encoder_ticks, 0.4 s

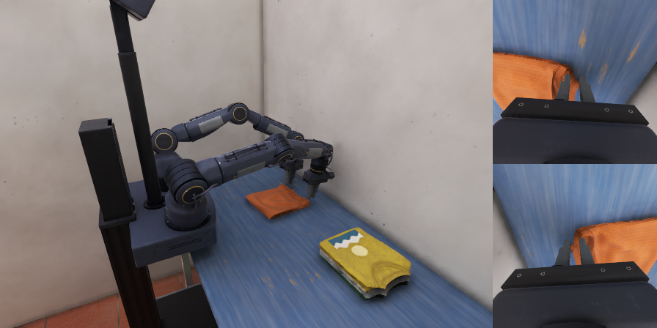R joints -6 87 14 27 -30 82 -76, 638 -60 41, -18 4 -98, -98 -9 18, 17. L joints -8 78 -7 43 -8 71 -73, 621 102 39, -17 -7 -98, 98 10 -18, 17. Torso joints 573. Base. Camera -65 -992 731, 35 84 -42, 92 -40 -4
1975,3035,2210,2358,1702,2977,1186,17,1956,2936,1963,2535,1960,2856,1213,17,573,0,0,2048

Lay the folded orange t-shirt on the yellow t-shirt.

1979,2936,2207,2515,1697,2896,1229,17,1932,2860,1957,2642,1951,2793,1230,17,573,0,0,2048
